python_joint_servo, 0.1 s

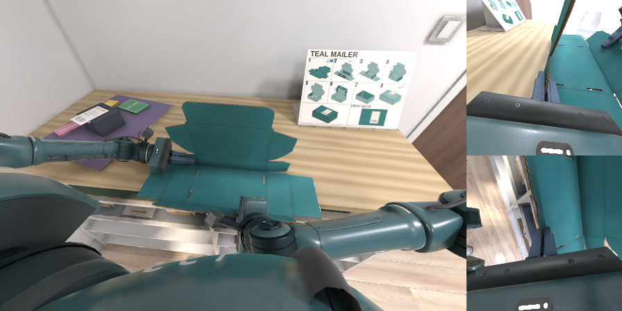R joints 72 9 -104 126 -155 83 13, 315 93 39, 52 40 -76, 75 21 62, 4. L joints 59 78 -96 88 4 53 -139, 438 314 40, 39 -89 -25, -91 -35 -21, 2. Torso joints 383. Base. Head 22 45. Camera 105 30 473, 66 26 -71, 37 -93 0
right.servo_j([1.249, 0.159, -1.814, 2.207, -2.711, 1.453, 0.225])
right.gripper.move(0.004)
left.servo_j([1.022, 1.369, -1.676, 1.540, 0.076, 0.920, -2.418])
left.gripper.move(0.002)
torso.move(0.383)
base.move(0.000, 0.000, 0.000)
head.move(0.380, 0.786)

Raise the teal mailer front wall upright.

right.servo_j([1.279, 0.174, -1.721, 2.149, -2.492, 1.393, 0.144])
right.gripper.move(0.005)
left.servo_j([1.064, 1.328, -1.689, 1.453, -0.004, 1.028, -2.290])
left.gripper.move(0.000)
head.move(0.377, 0.785)
